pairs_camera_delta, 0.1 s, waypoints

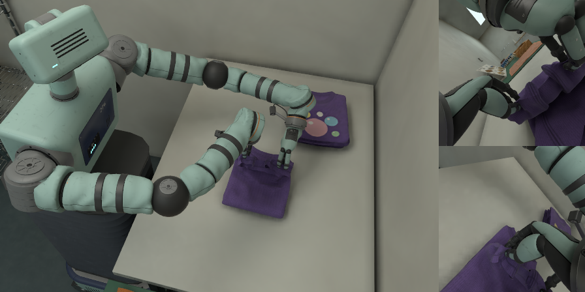R 77 27 1155, -8 80 60, 27 -56 78, 0, tips 10 36 103, 17 46 105, 3 48 106. L 192 55 1131, -10 84 53, 23 -50 83, 0, tips 14 -34 103, 21 -46 105, 3 -47 105. Base. Camera 1018, 0 -62 -79

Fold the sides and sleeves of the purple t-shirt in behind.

R: position x=+2 y=+2 z=+12 rotation rx=+4.1 ry=+1.1 rz=-0.8 thumb thumb_x=+6 thumb_y=+24 thumb_z=-12 index index_x=+0 index_y=-18 index_z=-9 middle middle_x=+1 middle_y=-11 middle_z=-6 | L: position x=+2 y=+3 z=+12 rotation rx=+0.9 ry=+0.1 rz=-0.1 thumb thumb_x=+3 thumb_y=-24 thumb_z=-12 index index_x=-5 index_y=+16 index_z=-8 middle middle_x=+2 middle_y=+8 middle_z=-4 | base forward=+0 left=+0 turn_left=+0.0
